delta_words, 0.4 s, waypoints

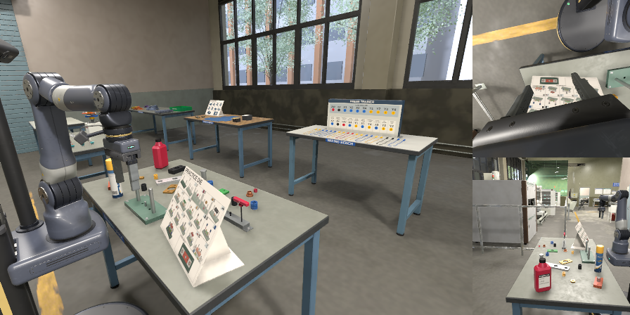R -309 250 643, 0 100 0, -75 0 66, 79. Base. Camera 580, -1 29 96, 100 4 0

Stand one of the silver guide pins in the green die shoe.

R right 96 down 13 away 118 ccw 17 close 52 B500500500
